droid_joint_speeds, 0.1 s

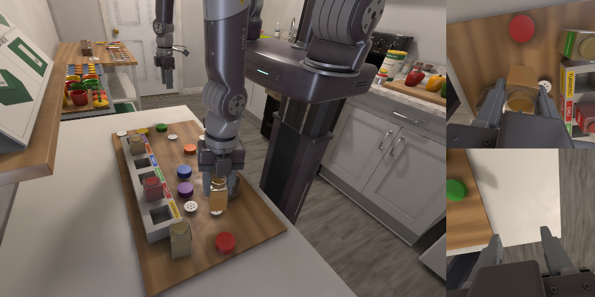R joints 50 31 39 101 0 9 -50, 266 -437 163, 0 -1 -100, 0 -100 1, 56. L joints 4 39 36 110 6 -4 62, 338 207 127, 0 1 -100, 94 -33 -1, 43. Torso joints 867. Base. Camera 525 525 495, -43 -71 -57, -88 47 7

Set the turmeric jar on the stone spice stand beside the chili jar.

[0.00, 0.00, 0.00, 0.00, 0.01, 0.00, -0.01, 0.40, -0.24, 0.30, -0.28, -0.71, -0.36, 0.69, -1.05, 0.62, 0.000, 0.000, 0.000, 0.00]
